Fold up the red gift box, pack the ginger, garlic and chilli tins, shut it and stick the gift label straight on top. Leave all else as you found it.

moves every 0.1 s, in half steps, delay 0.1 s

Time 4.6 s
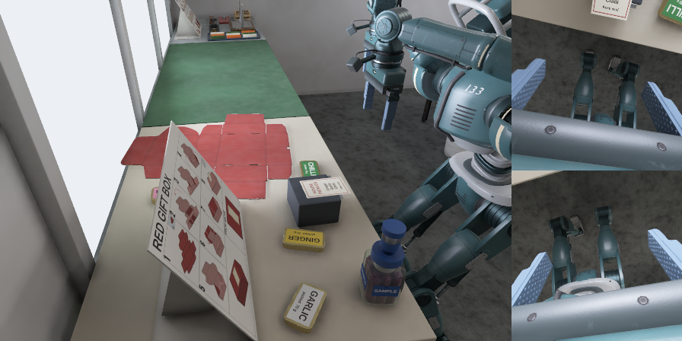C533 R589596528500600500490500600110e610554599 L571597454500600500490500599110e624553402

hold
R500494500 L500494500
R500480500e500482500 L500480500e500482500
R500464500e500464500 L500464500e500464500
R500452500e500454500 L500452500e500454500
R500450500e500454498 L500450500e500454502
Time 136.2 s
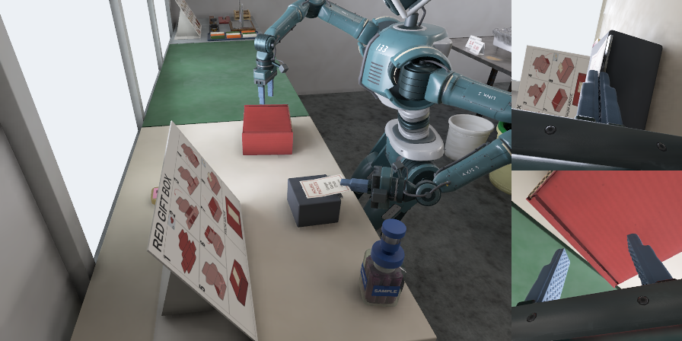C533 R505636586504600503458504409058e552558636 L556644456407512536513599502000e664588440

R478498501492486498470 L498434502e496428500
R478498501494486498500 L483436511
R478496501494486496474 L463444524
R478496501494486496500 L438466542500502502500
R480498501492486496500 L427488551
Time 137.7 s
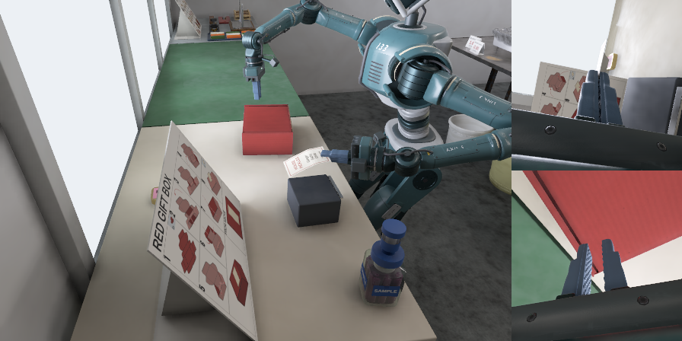C533 R498635587507600495473497404014e550564636 L542629465408512537514599502000e665603444

R498500500500498500486 L496502504e503530512
R490498501498494500500 L467502522e473530484
R484496501496490498500 L433500546500502500500
R486498501496492498500 L413500559
L413500557500502500500
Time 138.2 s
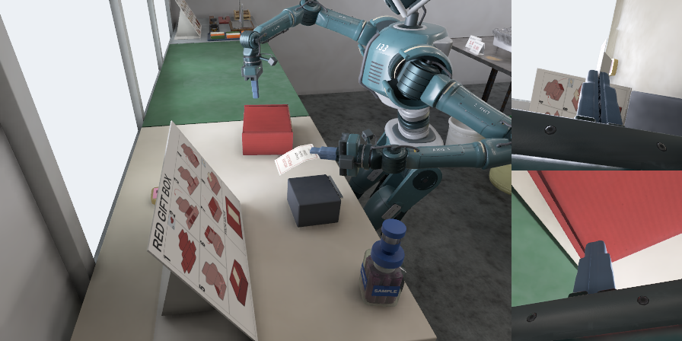C533 R496634587508599493478495403000e549566635 L530629473408512538513599502000e653610436

L439500544500502498500
R500500500500500500500 L465500524
L481502515
L483500513500500500500
L481504513e469494486
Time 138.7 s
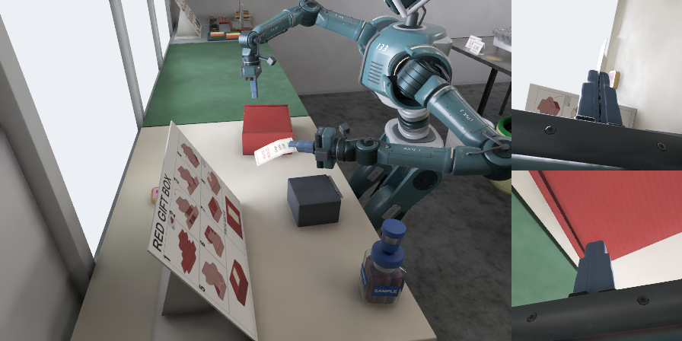C533 R495634587508599493478495402000e549566635 L520629481409512539514599501000e638612430

L481506511498500498500e461474478
L481502513e452460475
L481500515e448454475
L479498517502502500500e443452477
L464500538e398434474
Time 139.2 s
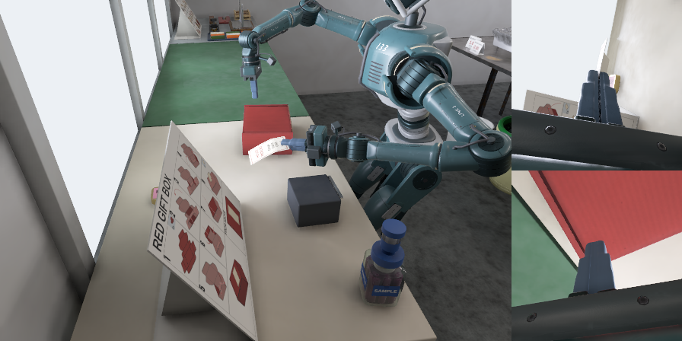C533 R495634587508599493478495402000e549566635 L515630485409512539514599501000e626603424

L448500563500502500500e347416481
L445500586500504500500e326418503
Re500502502 L454500595500504500500e341448524
L466500604500504500500e360482535
L479502608500504500500e380506541
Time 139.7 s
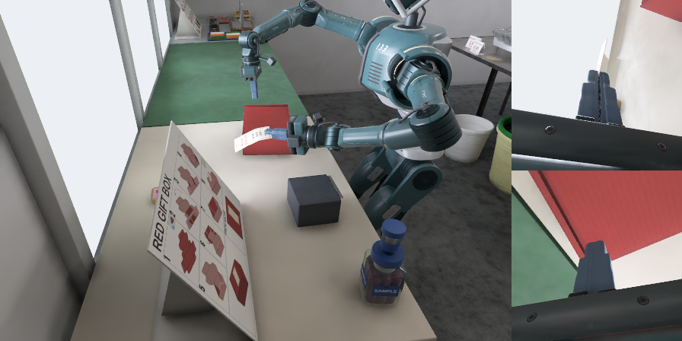C533 R495634587508599493478495402000e549566636 L503630506410512543514599501000e586588426

Re500494496 L486500605500504500500e397514548
L495500609500506500500
L506500606
L516500603500504500500
L528500602500506500500e422514573
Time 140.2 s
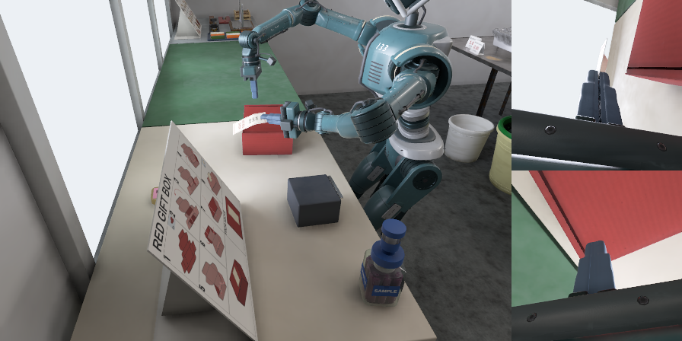C533 R495635587508599493478495402000e549565635 L503630534412512546514599501000e561591441

L538500602e429522577
L544500597500504500500e437528580
L546500595500504500500e443532588
L548502595500506500500e450530593
L548500593e456530599
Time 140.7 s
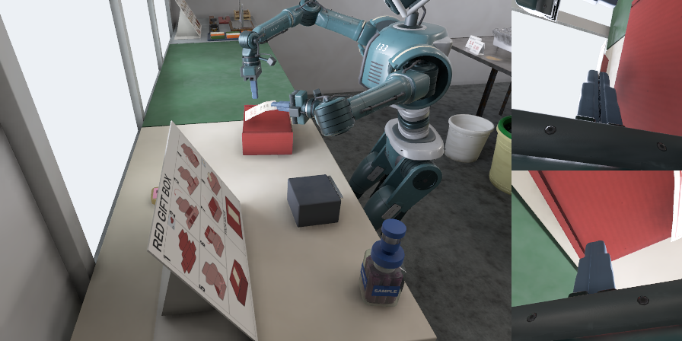C533 R495635587508599493478495402000e549565635 L514630560414512550514599500000e544598464

L532500562e472518570
L514500525500502500500e490504529
Le500500502
hold
hold
